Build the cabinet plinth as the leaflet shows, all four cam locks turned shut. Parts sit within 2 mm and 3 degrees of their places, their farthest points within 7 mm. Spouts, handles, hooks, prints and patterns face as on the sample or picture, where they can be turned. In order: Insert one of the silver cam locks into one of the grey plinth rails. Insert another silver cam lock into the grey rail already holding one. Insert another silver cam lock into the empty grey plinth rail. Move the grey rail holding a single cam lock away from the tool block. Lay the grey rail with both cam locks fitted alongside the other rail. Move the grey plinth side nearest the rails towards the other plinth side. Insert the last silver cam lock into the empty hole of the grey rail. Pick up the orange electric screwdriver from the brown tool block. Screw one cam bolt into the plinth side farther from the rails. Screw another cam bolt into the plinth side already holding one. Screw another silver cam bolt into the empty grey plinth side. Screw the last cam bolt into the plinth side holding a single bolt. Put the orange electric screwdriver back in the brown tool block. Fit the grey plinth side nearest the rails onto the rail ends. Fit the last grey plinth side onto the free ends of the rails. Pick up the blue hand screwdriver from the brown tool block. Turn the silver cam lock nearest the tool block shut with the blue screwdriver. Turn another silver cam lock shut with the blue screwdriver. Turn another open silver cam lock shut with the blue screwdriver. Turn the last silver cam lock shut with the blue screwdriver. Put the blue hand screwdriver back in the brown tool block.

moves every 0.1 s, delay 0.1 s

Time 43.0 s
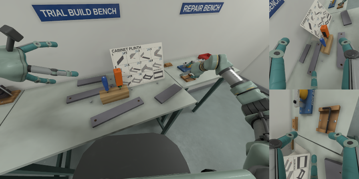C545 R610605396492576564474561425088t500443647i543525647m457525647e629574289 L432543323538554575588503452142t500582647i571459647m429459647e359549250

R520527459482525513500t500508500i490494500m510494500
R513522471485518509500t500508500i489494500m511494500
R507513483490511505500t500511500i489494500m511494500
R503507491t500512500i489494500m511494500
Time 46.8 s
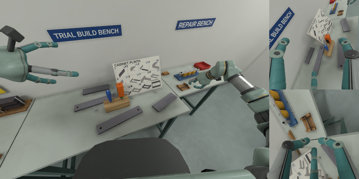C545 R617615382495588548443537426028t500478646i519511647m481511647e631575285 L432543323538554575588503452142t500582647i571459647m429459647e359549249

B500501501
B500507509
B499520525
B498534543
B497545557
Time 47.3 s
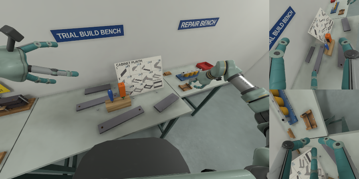C545 R616616382495588548443536426028t500478646i519511647m481511647e628575285 L432543323538555575588504452142t500582647i571459647m429459647e356549249

B496549562
B496548560
B497539549
B498526533
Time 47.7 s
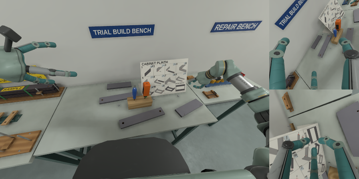C545 R617614381496588547444537426028t500478646i519511647m481511647e633575284 L432544323539554575588502453142t500582647i571459647m429459647e360549247

hold
hold
hold
hold
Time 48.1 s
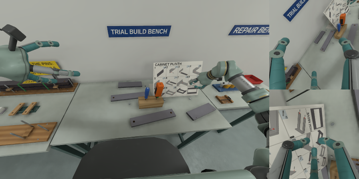C545 R619615382496588548443537426028t500478646i519511647m481511647e632575285 L434543323539554575588504452142t500582647i571459647m429459647e360549252

hold
hold
hold
hold
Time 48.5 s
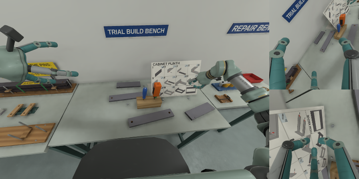C545 R616615382495588548443537426028t500478646i519511647m481511647e631575285 L432543323538554575588503452142t500582647i571459647m429459647e358549249

hold
hold
hold
hold
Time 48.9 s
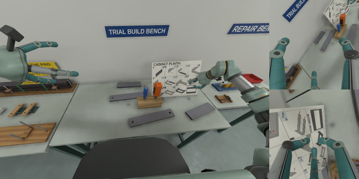C545 R617615382495588548443537426028t500478646i519511647m481511647e631575285 L432543323538554575588503452142t500582647i571459647m429459647e358549250

hold
R499499498
R502506496496504501500
R505515494492508502500
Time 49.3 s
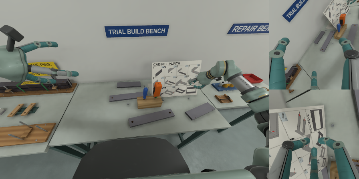C545 R617615382495588548443537426028t500478646i519511647m481511647e631575285 L432543323538554575588503452142t500582647i571459647m429459647e359549250

R507529489483513503500
R507541486476516503500
R505550486471516502500
R503553488470515501500
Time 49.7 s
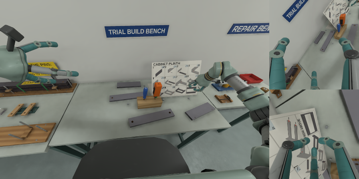C545 R619623379498594535434525429028t500478646i519511647m481511647e628576289 L432543323538554575588503452142t500582647i571459647m429459647e359549250

R502545492474511500500
R501533495480508499500
R501518496488504499500
R500508497
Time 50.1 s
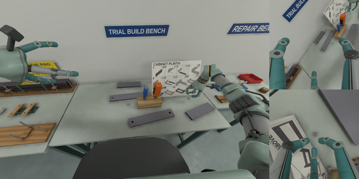C545 R620639375499600505425503434028t500478646i519511647m481511647e617576301 L432543323538554575588503452142t500582647i571459647m429459647e359549249

hold
hold
hold
hold
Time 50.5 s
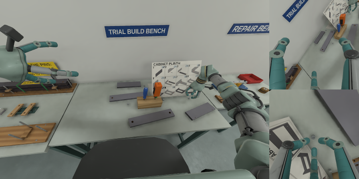C545 R620641375500600500424500436028t500478646i519511647m481511647e614576304 L432543323538554575588503452142t500582647i571459647m429459647e359549249

hold
R500505500
R501512500
R502516500
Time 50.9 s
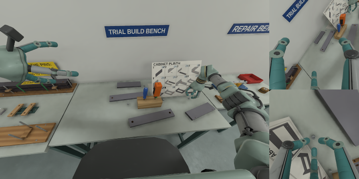C545 R621642375500600500424500436028t500478646i519511647m481511647e614576304 L432543323538554575588503452142t500582647i571459647m429459647e359549249

R502517500
R501514500
R500513499500500500500
R500512499
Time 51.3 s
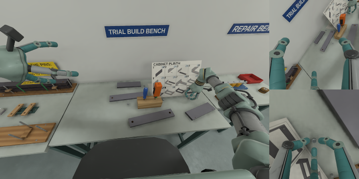C545 R621647376500600500424500435028t500478646i519511647m481511647e611579306 L432543323538554575588503452142t500582647i571459647m429459647e359549249

R500511498
hold
hold
R500502498
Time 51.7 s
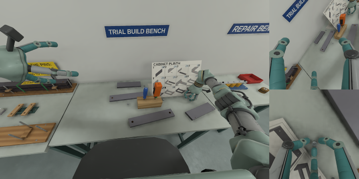C545 R621651376500600500424500436028t500478646i519511647m481511647e609580307 L432543323538554575588503452142t500582647i571459647m429459647e359549249

hold
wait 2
R500499498
R500496498t500504500i497498500m503498500
R500495498i496498500m504498500
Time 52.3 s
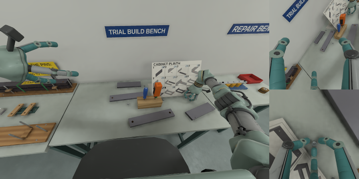C545 R621651376500600500424500436027t500478646i519511646m481511646e609580307 L432543323538554575588503452142t500582647i571459647m429459647e359549250

Rt500504500
Rt500504500i496498500m504498500
Rt500504500i496498500m504498500
Rt500504500i496498500m504498500
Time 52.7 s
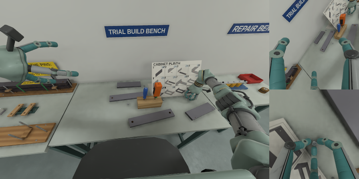C545 R621650376500600500424500435017t500483646i515508647m485508647e610580306 L432543323538554575588503452142t500582647i571459647m429459647e359549249

Rt500504500i496497500m504498500
Rt500504500i496497500m504497500
Rt500501500i499499499m501499499
Rt500503498i494497497m505497497
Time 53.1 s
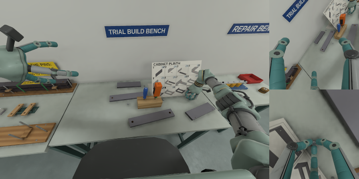C545 R621650376500600500424500436011t500486647i512507647m488507647e610580306 L432543323538554575588503452142t500582647i571459647m429459647e359549249

Rt500505497i493496495m507496495
R500496499t500506497i492496496m508496496
R500493499
R500490499
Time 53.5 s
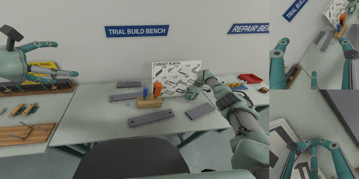C545 R621650376500600500424500436010t500487646i511506646m489506646e610580306 L432543323538554575588503452142t500582647i571459647m429459647e359549249

R500489498
hold
hold
hold
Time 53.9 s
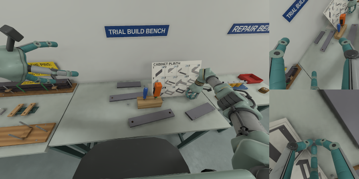C545 R621647376500600500424500435010t500487646i511506646m489507646e611578306 L432543323538554575588503452142t500582647i571459647m429459647e359549249

R499498499
hold
hold
R499489498
R499482498500499499500
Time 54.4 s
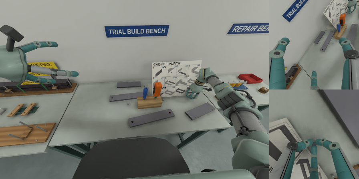C545 R621646376500600500424500435010t500487646i511506646m489507646e611578306 L432543323538554575588503452142t500582647i571459647m429459647e359549249

R496479497500490493500
R491484495501480487500e513489493
R484490490501466480500
R477494485501456476500e520488486
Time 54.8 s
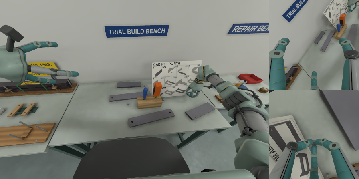C545 R619641375512599502437509423010t500487646i511506646m489507646e616575303 L432543323538554575588503452142t500582647i571459647m429459647e359549249

R466496477500448476500e521488483
R455496469499443479500
R444495460498441484500
R437495452496441490500
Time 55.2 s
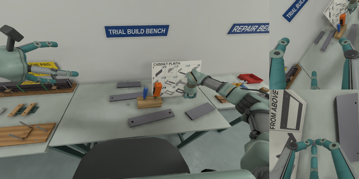C545 R610640369530594513486518403010t500487646i511506646m489506646e621572299 L432543323538554575588503452142t500582647i571459647m429459647e359549249

R433494448494443496500
R432493447491446502500
R433493448486450508500
R436493450481454511500
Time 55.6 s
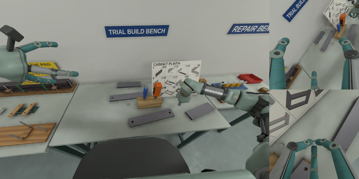C545 R589638354523594525547512412010t500487646i511506646m489506646e627569294 L432543323538554575588503452142t500582647i571459647m429459647e359549250

R446494458478462513500
R458497468478470512500
R472503479482480509500
R483508488487488506500
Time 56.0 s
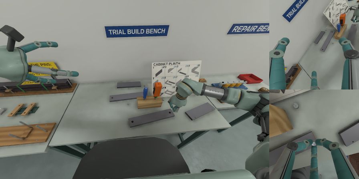C545 R571638340503600506579501439010t500487646i511506646m489506646e626568295 L432543323538554575588503452142t500582647i571459647m429459647e359549250

R492508493
hold
hold
hold
